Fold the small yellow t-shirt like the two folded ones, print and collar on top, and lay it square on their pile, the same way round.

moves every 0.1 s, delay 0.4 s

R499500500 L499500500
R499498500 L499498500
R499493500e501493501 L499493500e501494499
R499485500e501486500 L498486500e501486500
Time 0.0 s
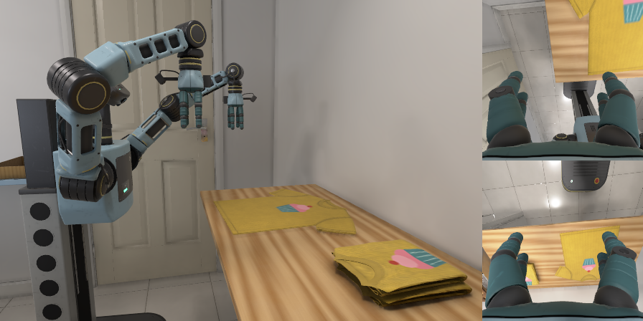C509 R466507452500600500487500599112t519434631i519566631m481566631r481434631e415486406 L493516568500600500513500401111t519566631i519434631m481434631r481566631e426497575

R498478500e501478500 L498478500e500479500
R498472500e501474502 L498472500e503476496
R499469500e501473503 L499469500e504475493
R499469500e501473503 L499469500e503474493
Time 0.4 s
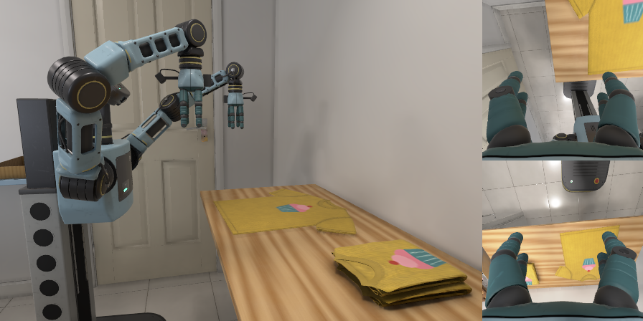C509 R466506452500600500487500599112t519434631i519566631m481566631r481434631e415486406 L493514568500600500513500401111t519566631i519434631m481434631r481566631e426497575

R499472500e501473502 L499472500e502474496
R499473500e501474501 L499473500e501474498
R499474500e501474500 L498474500e501475500
R499474500e501474500 L498474500e501475500
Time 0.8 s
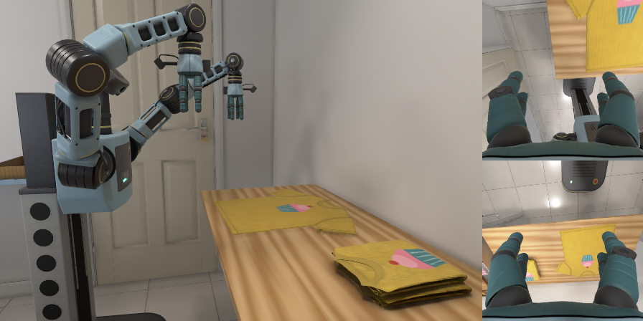C509 R466496452500600500487500599112t519434631i519566631m481566631r481434631e415477407 L493505568500600500513500401111t519566631i519434631m481434631r481566631e427488574

R499474500e501474501 L499473500e501475498
R498474500e501474500 L499474500e501475500
R498473500e501474500 L499474500e501475499
R498474500e501474500 L498475500e501475500
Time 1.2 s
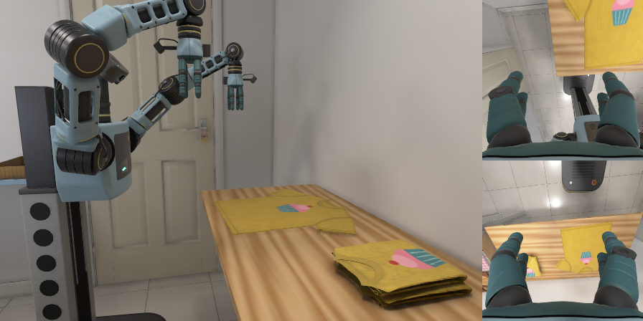C509 R466485452500600500487500599112t519434631i519566631m481566631r481434631e415466407 L493494568500600500513500401111t519566631i519434631m481434631r481566631e427477573

R499474500e501474501 L498474500e501475499
R499477500e501475499 L498477500e501477504
R499483500e501478497 L499482500e499478507
R499491500
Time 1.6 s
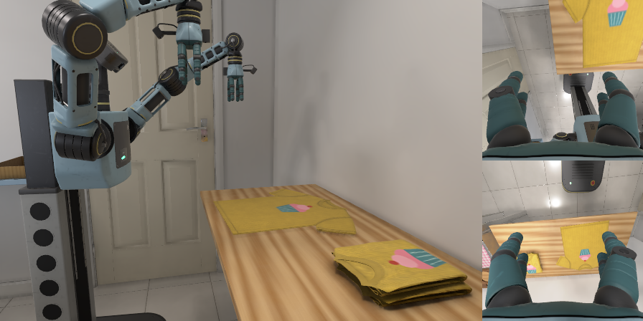C509 R466477452500600500487500599112t519434631i519566631m481566631r481434631e415459407 L493486568500600500513500401111t519566631i519434631m481434631r481566631e427470573

R499496500
hold
hold
hold
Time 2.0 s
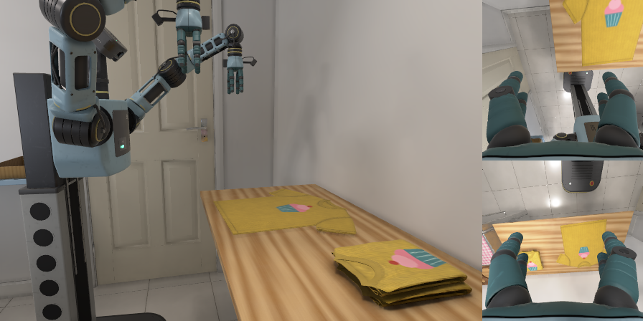C509 R466470452500600500487500599112t519434631i519566631m481566631r481434631e415450406 L493478568500600500513500401111t519566631i519434631m481434631r481566631e426461575

hold
B505498497
B514495490
B525491482
B535487475
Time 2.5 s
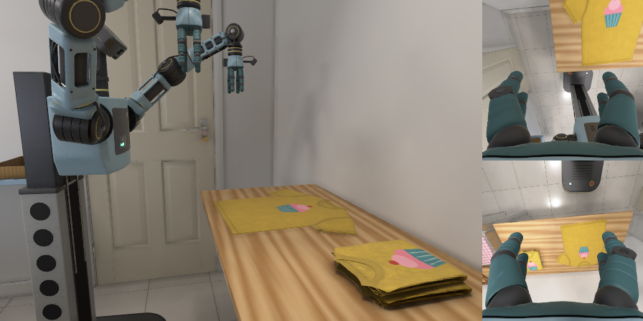C509 R466469452500600500487500599112t519434631i519566631m481566631r481434631e415449406 L493478568500600500513500401111t519566631i519434631m481434631r481566631e426460575

B543483469
B549481465
R499500498 B552479463
B553479462
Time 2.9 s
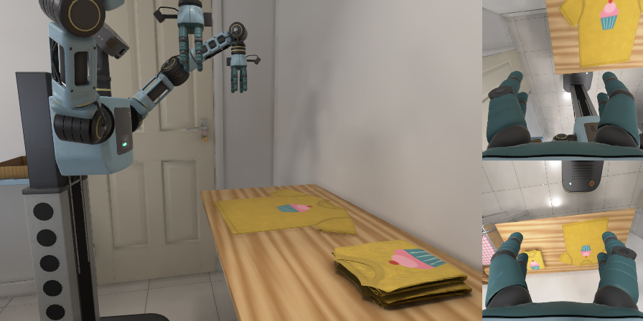C509 R469469449500600500490500599112t519434631i519566631m481566631r481434631e418449404 L499478564501600500510500401111t519566631i519434631m481434631r481566631e434460572

B551480463
B547481466
B541484471
B534487476
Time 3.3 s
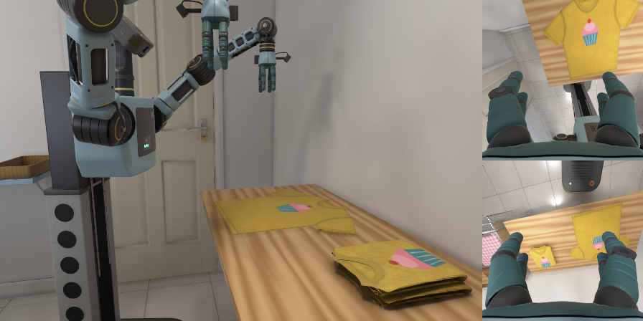C509 R488470431500600500501500600112t519434631i519566631m481566631r481434631e433449391 L532478542500600500499500400111t519566631i519434631m481434631r481566631e470460556

B524491483
B513495491
hold
hold
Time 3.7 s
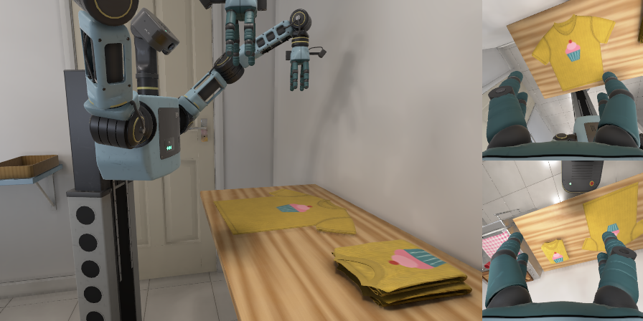C509 R502470414500600500511500599112t519434631i519566631m481566631r481434631e442449381 L556478521500600500489500401111t519566631i519434631m481434631r481566631e493459543

hold
hold
hold
hold
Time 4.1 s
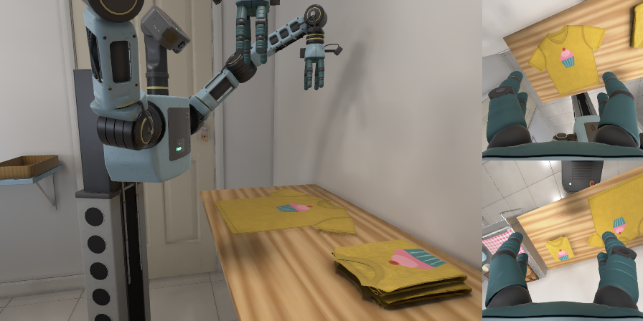C509 R505470410500600500513500599112t519434631i519566631m481566631r481434631e443449379 L562478515500600500487500401111t519566631i519434631m481434631r481566631e498459540

hold
hold
L497499501
hold
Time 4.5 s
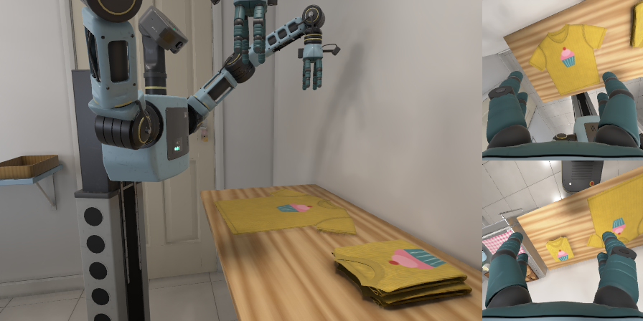C509 R504469411500600500513500599112t519434631i519566631m481566631r481434631e444449379 L561478516500600500487500401111t519566631i519434631m481434631r481566631e498460540

hold
hold
R498499496
R496499485500500498500
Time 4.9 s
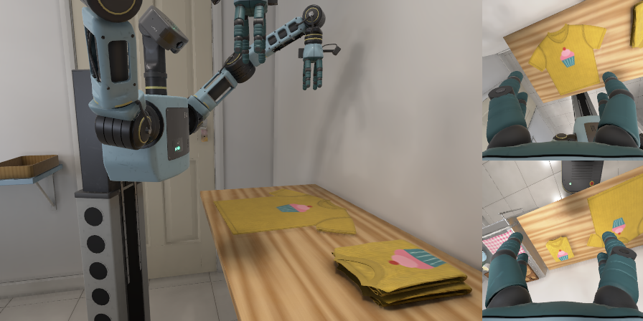C509 R504469411500600500513500599112t519434631i519566631m481566631r481434631e444449379 L561478516500600500487500401111t519566631i519434631m481434631r481566631e498459540

R492499468500500496500e484506487
R488501450501500495500e473511480
R482506434501499494500e465517473
R477514422502497494500e461527466
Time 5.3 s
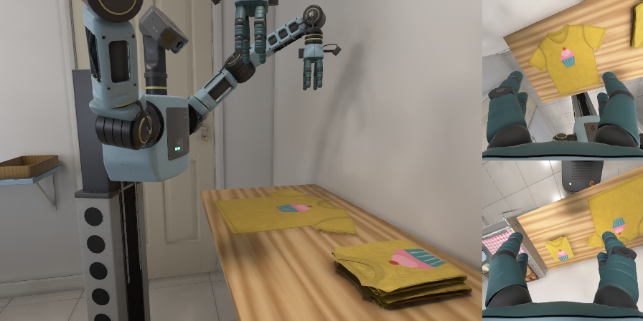C509 R504469410500600500513500599112t519434631i519566631m481566631r481434631e444449379 L561478516500600500487500401111t519566631i519434631m481434631r481566631e498459540

R473527416503493494500e459538462
R471542417505488495500e461550460
R475559427506481496500e468561459
R484573444507473497500e480570461
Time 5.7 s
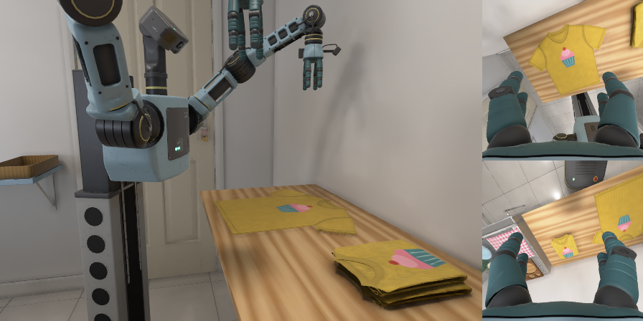C509 R500470392506600502512498599112t519434631i519566631m481566631r481434631e432455369 L561478516500600500487500401111t519566631i519434631m481434631r481566631e498459540

R497583468506463497500e497575465
R512586494504455497500e514575471
R526582517502449497500e530568478
R534574535499446496500e543558486
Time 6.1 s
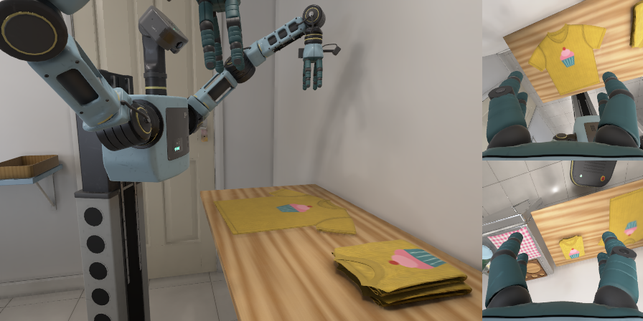C509 R491486364512599511496489599112t519434631i519566631m481566631r481434631e419476354 L561478515500600500487500401111t519566631i519434631m481434631r481566631e498460540

R537563548497445496500e552548493 Le501501500
R536552555494446495500e556537498
R534539560491447494500e558525504
R529529559489450494500e556512508
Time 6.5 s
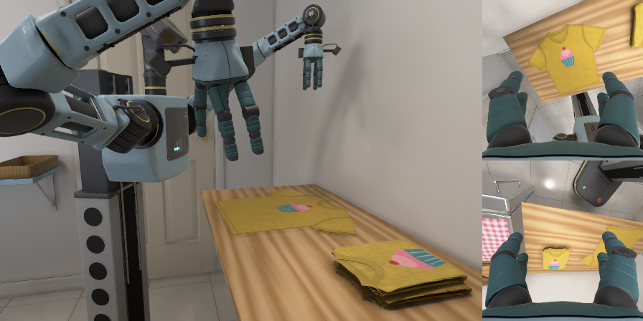C509 R494512360508597522452485586112t519434631i519566631m481566631r481434631e423495347 L561478515500600500487500401111t519566631i519434631m481434631r481566631e498460539

R522521554489455494500e548505510
R516515545489461495500e542499512
R511510535491469496500e532497510
R507506525493477497500e524496509
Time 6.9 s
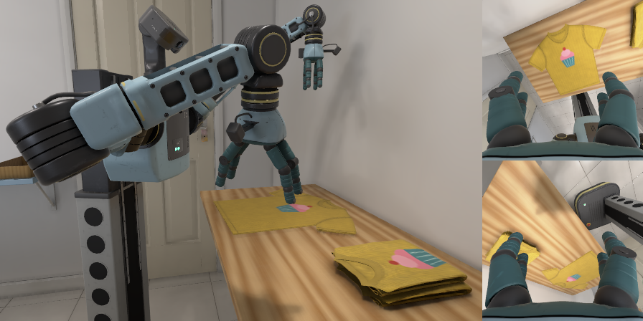C509 R507532377499598518408492539112t519434631i519566631m481566631r481434631e442509346 L561478515500600500487500401111t519566631i519434631m481434631r481566631e498460540

R504503515495486498500e514497505
hold
hold
R499499501
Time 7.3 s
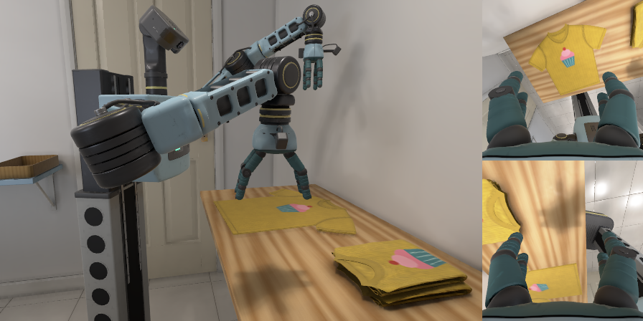C509 R514539394498600504400499491112t519434631i519566631m481566631r481434631e457510349 L561478516500600500487500401111t519566631i519434631m481434631r481566631e498459540

hold
hold
hold
hold
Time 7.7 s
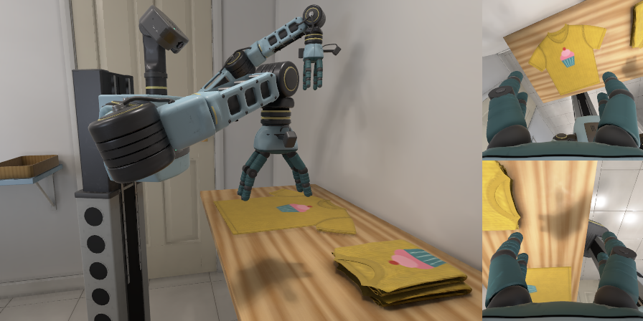C509 R516540397500600500402500478112t519434631i519566631m481566631r481434631e461509351 L561478515500600500487500401111t519566631i519434631m481434631r481566631e498460540

R498499501
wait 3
R496502510500494500500t500501500i500499500m500499500r500501500 L501513498500499500500t500499500i500501500m500501500r500499500
R494505520500488500500t500506502i500491503m500491503r500509503 L504526496500497500500t500494502i500510503m500510503r500490503
R492507528500483500500t500504500i500496500m500496500r500504500 L506536494500496500500t500496500i500504500m500504500r500496500
R492507529500483500500t500507502i500489503m500489503r500511503 L506538494500496500500t500493502i500512503m500512503r500488503
R491507530501482500500t500502499i500499499m500499499r500501499 L506538493499496500500t500498499i500501499m500501499r500499499
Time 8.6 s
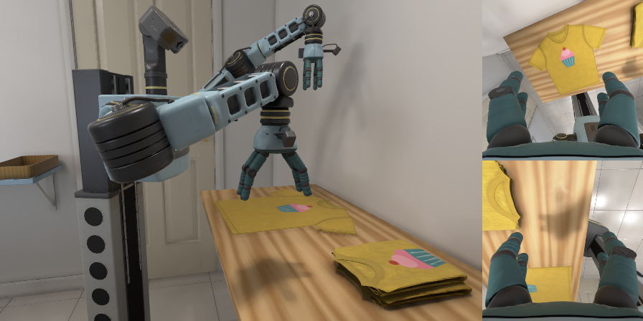C509 R515540397500600500402500479112t519434631i519566631m481566631r481434631e461509351 L561478515500600500487500401111t519566631i519434631m481434631r481566631e498460540

R491507529501482500500t500502501i500497501m500497501r500503501e513500507 L506538493499496499500t500497501i500505501m500505501r500495501e504507508
R491507529501482500500t500511502i500483502m500483502r500517502 L506538493499495499500t500488502i500518502m500518502r500482502
R491507528500483499500t500502499i500500498m500500498r500500498 L506538493500495499500t500498499i500500498m500500498r500499498
R491507528500483500500 L506538493500496500500i500498498m500498498
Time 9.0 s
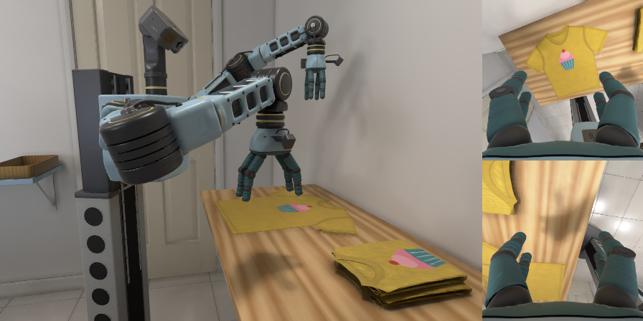C509 R514542405500600500407500463104t519439632i519560633m481560633r481440633e464510352 L563489513500600501491501400104t519561632i519440632m481440632r481560632e499462544

R491507529500482500500t500497498i500505497m500505497r500495497e517500511 L506538493500496500500t500503498i500495497m500495497r500505497
R491507529501482500500t500502499i500500499m500500499r500500499e517499512 L506538493499496500500t500498499i500500499m500500499r500501499e511515503
R491507529501482500500i500497499m500497499r500503499 L506538493499496499500t500496501i500505501m500505501r500494501e512517504
R491507529501483500500t500504500i500496500m500496500r500504500 L506537493499496499500t500486501i500520501m500520501r500479501
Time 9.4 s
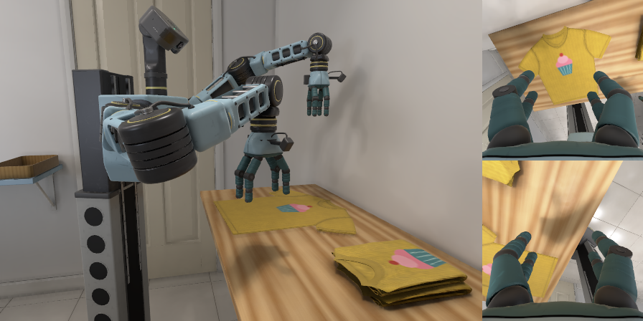C509 R510545416500600500419500441089t519446633i519551633m481551633r481449633e471511356 L566504510500600500497500400087t519553633i519450633m481450633r481550633e501465547

R491507528500483500500t500504500i500496500m500496500r500504500 L507537493500496500500t500496499i500503499m500503499r500496499
R492507528500483500500t500504500i500495500m500495500r500505500e518498516 L507537493500496500500t500499499i500500499m500500499r500500499
R492508528501482500500t500504500e517496516 L506538493500496500500t500498499i500502499m500502499r500497499
R492511528501482500500t500504500i500496500m500496500r500504500e516497516 L506537492500496499500t500489500i500516499m500516499r500484499
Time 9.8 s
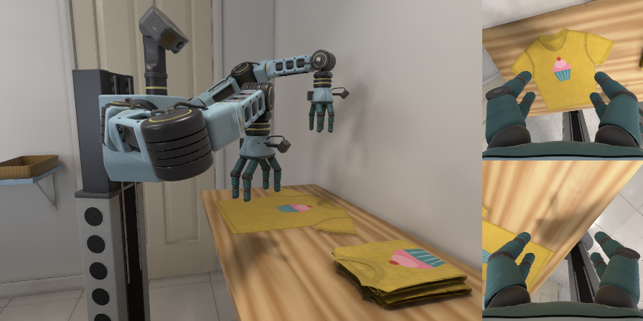C509 R508547427500600500434500425090t519447631i519553631m481553631r481447631e477511360 L568518508500600500502500400088t519553632i519449632m481449632r481551632e504470549

R491515527501482500500t500505500i500491500m500492500r500508500e515503516 L506536492500496499500t500497500i500503500m500503500r500496500
R491518527501483500500t500515500i500477499m500477499r500523499 L507534492500495499500t500488499i500516498m500516498r500485498
R490520527500483500500t500504500i500495500m500495500r500505500 L506534492500495500500t500501500i500495500m500495500r500506500
R491520527500483500500t500503500i500496500m500496500r500504500 L506534492499495500500
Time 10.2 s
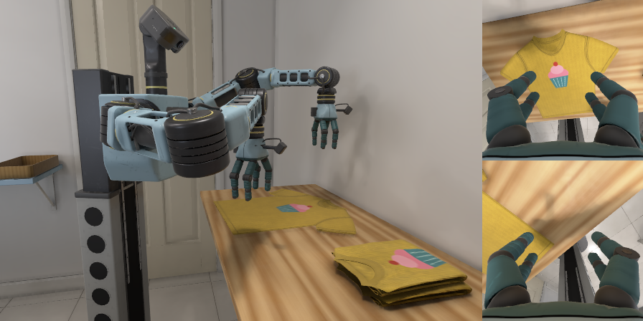C509 R505550435500600500449500414082t519451631i519549631m481549631r481451631e482511365 L571529505500600500506500400078t519548631i519454632m481454632r481546631e507474548

R491519527500482499500t500499500i500505500m500505500r500495500 L506534491499496499500t500502500i500494500m500494500r500506500e512522492
R491520527501482500500m500502500r500498500 L507534492500496499500
R490520527501482500500t500503500i500500499m500499500r500501500 L507534492500496499500t500496500i500502500m500502500r500498500
R491520526501483500500t500505499i500491499m500491499r500509499 L507534492500495499500t500493500i500511499m500511499r500489499
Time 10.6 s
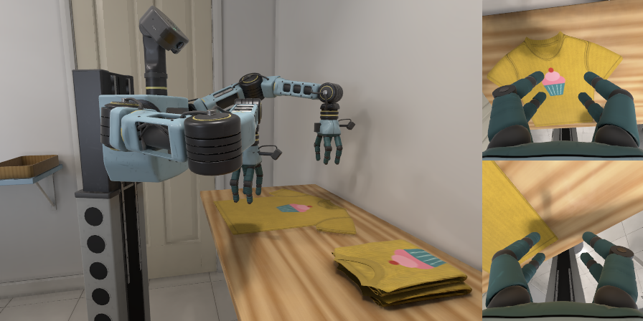C509 R503556445500600500468500405057t519461631i519535631m481535631r481465631e487512371 L574542503500600500512500401055t519538631i519466631m481466631r481533631e510479545

R491520526501483500500t500504500i500496500m500497500r500503500 L506534491500495500500t500496500i500504500m500504500r500496500
R491520527501483500500t500506499i500491499m500491499r500509499 L506533491500496500500t500492499i500513498m500513498r500487498
R491520527500482499500t500514498i500481497m500481497r500519497 L506533491500496499500t500499500i500501500m500501500r500499500
R491519527500482499500t500503500i500495500m500495500r500505500 L507534492500496499500t500495499i500507499m500507499r500493499
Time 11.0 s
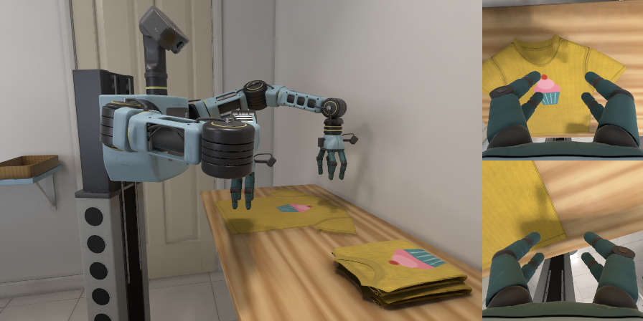C509 R500563455500600500490500401062t519460631i519539631m481539631r481461631e492516379 L576555500500600500517500401063t519539631i519460631m481460631r481539631e514486542

R491518525501483500500t500498501i500504501m500504501r500496501 L506532492500496499500t500501501i500497501m500497501r500504501
R494513517501489500500m500510501r500490501 L504522494500497499500
R496506508 L501510497r500504501
R498501502 Lt500501500
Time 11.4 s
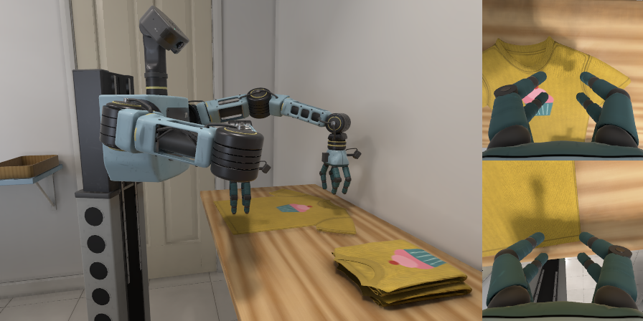C509 R497570464499600500511500401044t519469630i519529630m481529631r481471631e496519388 L579567496499600500522500403046t519532631i519470630m481470630r481529630e516494537

Li500499500m500499500
Ri500501500
hold
hold
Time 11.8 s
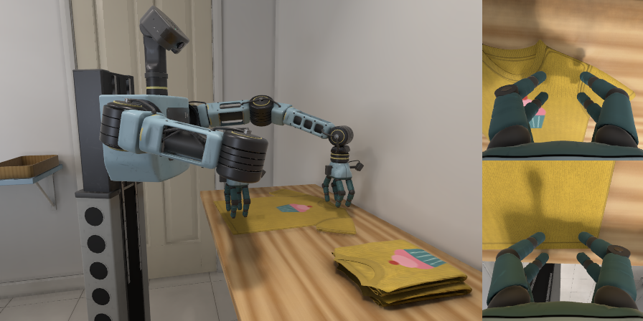C509 R495576471499600500526500404049t519467631i519532631m481532631r481468631e498521395 L581576494500600500526500404049t519533632i519468631m481468631r481532631e517500532

hold
R500500499 L498499500
hold
L498499500
R499499499
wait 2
R500507500 L499506500
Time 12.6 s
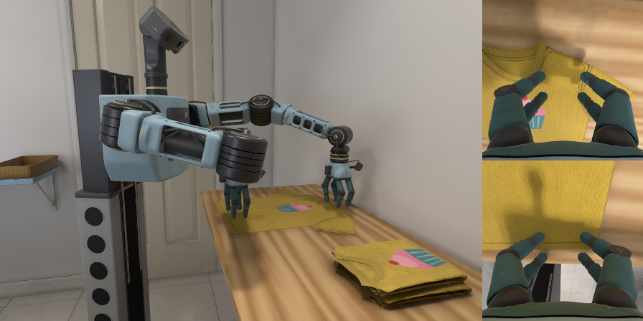C509 R495576471500600500526501403050t519467631i519533631m481533631r481467631e498521394 L581576494501600500526500404050t519533631i519467631m481467631r481533631e517500533

R501515501 L499514501
R501520501 L499519501e501518499
R500519500 L498518500e501517499
R499514500 L498514500e501513498
R498510500 L498510500e501508496
R499507500 L498507500
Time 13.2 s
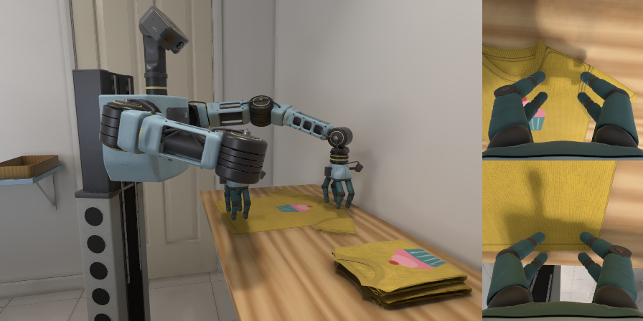C509 R495578471500600500526500403050t519467631i519533631m481533631r481467631e498522394 L581577495500600500526500404050t519533631i519467631m481467631r481533631e517501532

R499505500 L499505500
R499503500
R499503500 L499502500
hold
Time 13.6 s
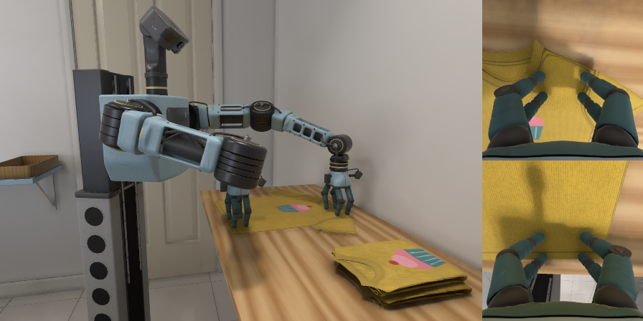C509 R496584471500600500526500403050t519467631i519533631m481533631r481467631e497525395 L581584495500600500526500404050t519533631i519467631m481467631r481533631e518505532

Lr500501500
hold
Rt500500499
hold
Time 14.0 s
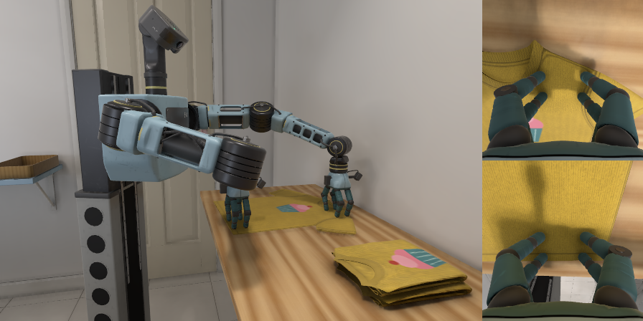C509 R496584471500600500526500403050t519467631i519533631m481533631r481467631e497525395 L581584495501600500526500404050t519533631i519467631m481467631r481533631e518506532

Lt500499500i500501500m500501500r500499500
Rt500509499i500487498m500487498r500513498 Lt500491499i500513498m500513498r500487498
Rt500518496i500473493m500473493r500527493 Lt500483496i500525493m500525493r500475493
Rt500526493i500462486m500462486r500538486 Lt500479493i500532489m500532489r500469489
R500501499t500519495i500473490m500474491r500527490 Lt500486496i500520494m500520494r500480494
Rt500508499i500490498m500491498r500510498 Lt500494500i500506500m500506500r500494500
Rt500502502i500500503m500497502r500503501 Lt500500503i500496504m500498503r500501503
Rt500500502i500503503m500500502r500500502 Lt500501503i500495504m500497503r500503503
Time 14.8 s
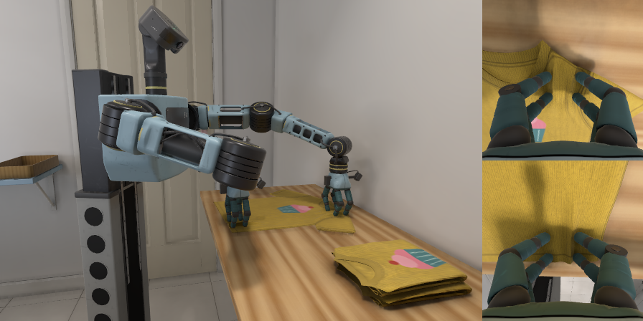C509 R496585471500600500526500403013t519483627i519512626m481512626r481488626e497525395 L581585495500600500526500404015t519518628i519487627m481486627r481513626e518506532

R499500500t500499502i500503503m500501502r500499502 Lt500502502i500495503m500497502
Rt500496502i500506503m500505502r500496502 Lt500504501i500493502m500494502r500506502
Rt500490502i500513503m500512503r500488503 Lt500510502i500488503m500488503r500512503
Rt500486502i500517503m500516503r500483503 Lt500513502i500484503m500485503r500516503
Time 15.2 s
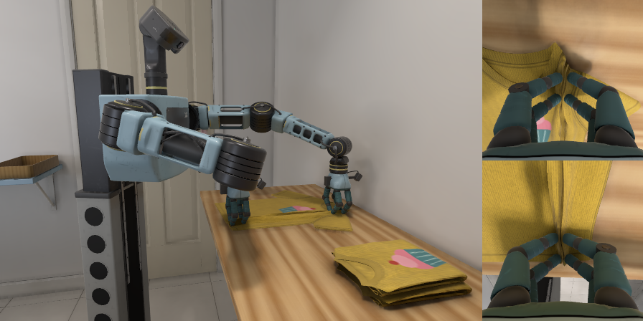C509 R496585471500600500526501403004t519487628i519508627m481510627r481490627e497525394 L581585495501600500526500404007t519514629i519491627m481490627r481510627e518506532

Rt500486501i500517502m500516502r500484502 Lt500512501i500485502m500486502r500515502
Rt500489501i500514501m500514501r500486501 Lt500509500i500487501m500488501r500513501
Rt500492501i500511501m500511501r500489501 Lt500506500i500490500m500490500r500510501
Ri500509501m500508501 Lr500508500
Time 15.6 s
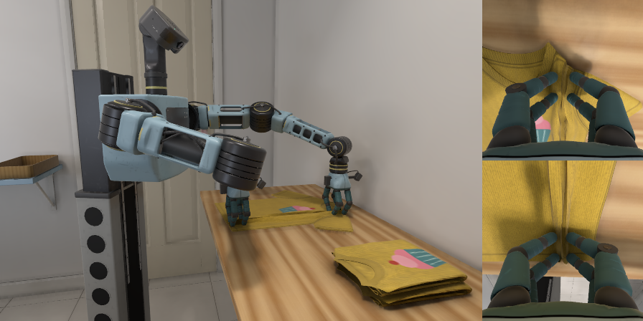C509 R496584471500600501526501403021t519480630i519518630m481518630r481482630e497525395 L581584495501600500526500404024t519522631i519481630m481481630r481519630e518506532

Rt500499500i500504500m500504500r500497500 Lt500498501i500500501m500499501r500500501
Rt500511498i500484497m500484497r500516497 Lt500490498i500516497m500516497r500485497
Rt500522493i500468489m500468489r500532489 Lt500480494i500531490m500532490r500469490
Rt500527489i500459481m500459481r500541481 Lt500473489i500541480m500541480r500459480
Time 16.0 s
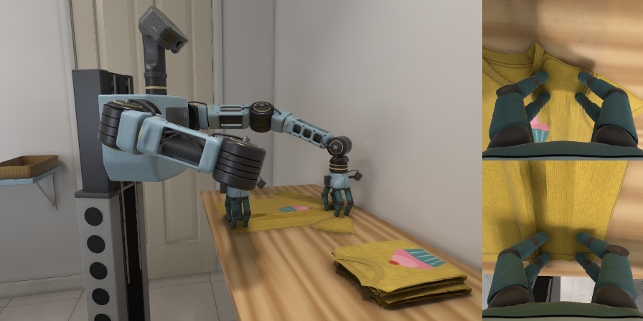C509 R496584471500600500526501403043t519470631i519529631m481529631r481471631e497525395 L581584495501600500526500404044t519530631i519470631m481471631r481529631e518506532

Rt500521492i500470485m500470486r500530485 Lt500481493i500528487m500529487r500471487
Rt500508499i500489497m500487496r500514495 Lt500493499i500508498m500512496r500488496
Rt500506500i500491498m500489497r500512496 Lt500496501i500506500m500510498r500490498
Rt500499502i500501502m500499501r500502501 Lt500502502i500497503m500500501r500500501
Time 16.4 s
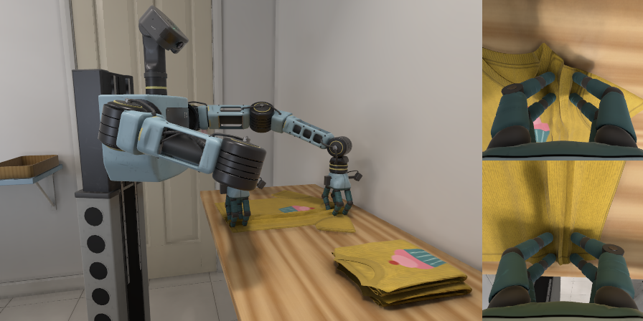C509 R496585471500600500526500403012t519484628i519512627m481512626r481488627e497525395 L581585495500600500526500404013t519517628i519488627m481488627r481512627e518506532

Rt500492503i500512504m500510503r500491503 Lt500509503i500487505m500490503r500510503
Rt500489503i500516505m500514504r500486504 Lt500511504i500483505m500486504r500514504
Rt500489503i500516504m500515504r500485504 Li500484504m500485504r500515504
Rt500491502i500514503m500513503r500487503 Lt500507502i500488502m500486503r500513503
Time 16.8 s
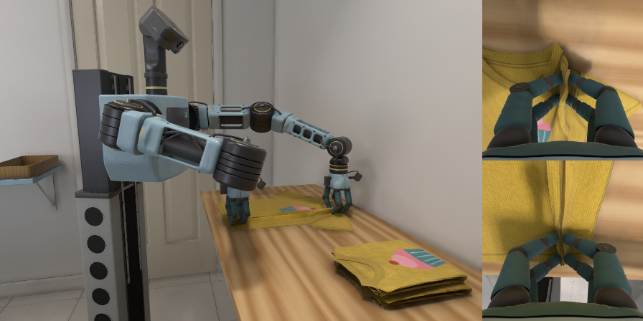C509 R496585471500600500526501403003t519488628i519507627m481509627r481491627e497525395 L581585495501600500526500404002t519512628i519494626m481491627r481509627e518506532

Rt500493502i500511502m500510502r500490502 Lt500505501i500492502m500489502r500510502
Lt500504500i500494501
Ri500506501m500506501 Lr500505501
Rt500501500i500501500m500501500r500499500
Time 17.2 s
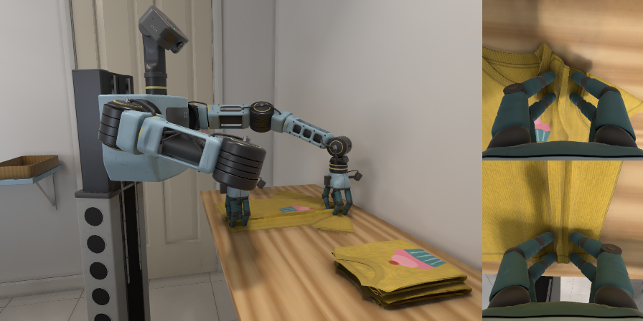C509 R496584471500600501526501403028t519477631i519522631m481522631r481478631e497525395 L581584495501600500526500404027t519522631i519478631m481479631r481522631e518506532

Rt500510497i500486496m500486496r500515496 Lt500495498i500507498m500507498r500493498
Rt500520493i500471489m500471489r500529489 Lt500484495i500524492m500524492r500476492
Rt500527488i500460480m500461480r500540479 Lt500475490i500537483m500537483r500463483
Rt500520491i500470485m500470485r500530484 Lt500476489i500535480m500536480r500464480
Rt500511496i500485493m500484493r500517492 Lt500486495i500520490m500521489r500479489
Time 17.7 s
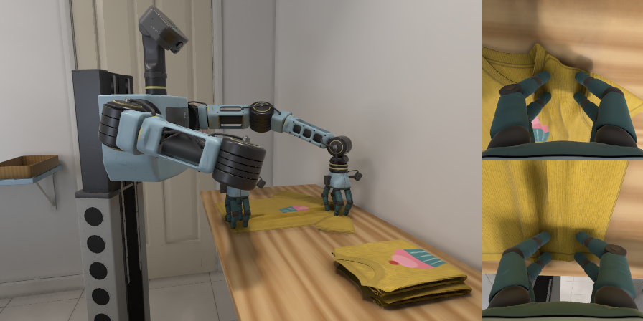C509 R496584471500600501526501403036t519475632i519527631m481526631r481474632e497525395 L581584495501600500526500404035t519526631i519474631m481474632r481526632e518506532

Rt500505499i500493498m500491498r500509497 Lt500493499i500511496m500513495r500487495
Rt500503501i500497500m500496500r500505499 Lt500497501i500504500m500506499r500494499
Rt500502501i500498501m500497500r500503500 Lt500498500i500503499m500504499r500495499
Rt500500501i500500501m500500501r500501501 Lt500500501i500500501m500501500r500498500
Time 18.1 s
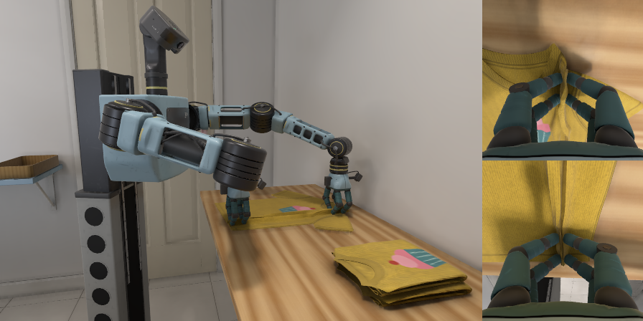C509 R496585471500600500526501403003t518489627i519508626m481509626r481491627e497525395 L581585495500600500526500404001t519511626i519494625m481491626r481509626e518506532

Rt500495502i500507503m500507503r500494503 Lt500505503i500491504m500493504r500507504
Rt500494502i500508503m500507503r500493503 Lt500506504i500490505m500492504r500508504
Rt500496502i500506503r500495503 Lt500505502i500493503m500494503r500506503
Rt500506498i500490497m500490497r500510497 Lt500493498i500511496m500510496r500490496
Rt500517493i500475488m500476488r500525488 Lt500484492i500525487m500524488r500476488
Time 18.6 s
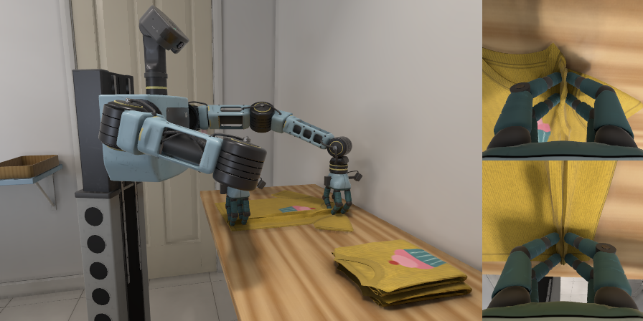C509 R496585471500600500526501403005t518489629i519510628m481510628r481490629e497525395 L581585495501600500526500404003t519511629i519492628m481490628r481509628e518506532

Rt500523488i500466479m500466479r500534478 Lt500481491i500528485m500528485r500473485
Rt500518491i500474484m500473484r500527483 Lt500487494i500519490m500520490r500480490
Rt500520489i500471480m500470480r500530479 Lt500481490i500528482m500529482r500472482
Rt500521489i500470480m500469480r500531479 Lt500480489i500530480m500530480r500470480
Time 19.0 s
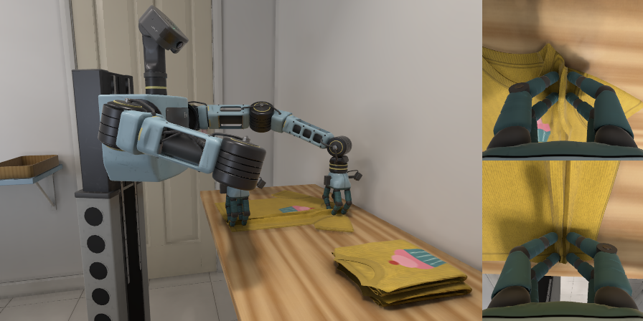C509 R496585471500600500526501403003t518489629i519509629m481510629r481491629e497525395 L581585495501600500526500404001t519510629i519492629m481491629r481509629e518506532

Rt500521488m500469479r500531478 Li500530479m500531479r500469479
Ri500470479
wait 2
R499493500 L499493500
R499486500 L499485500
R499480500 L499479500
R499478500 L498477500
R499477500 L498477500
R499477500 L498477500
